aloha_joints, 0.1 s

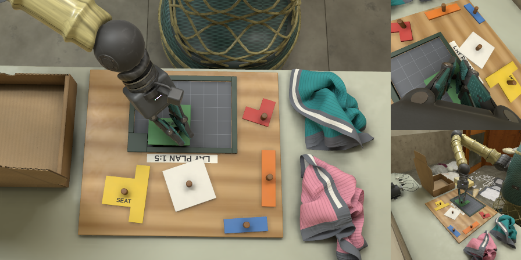R joints 141 59 38 134 85 36 32, 631 -187 56, 45 40 -80, 65 -76 -1, 12. Torso joints 423. Camera 834 -162 911, -23 1 -97, 1 100 1
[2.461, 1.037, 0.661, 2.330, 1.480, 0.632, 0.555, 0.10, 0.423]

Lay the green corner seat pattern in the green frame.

[2.456, 1.036, 0.660, 2.328, 1.483, 0.626, 0.543, 0.00, 0.423]
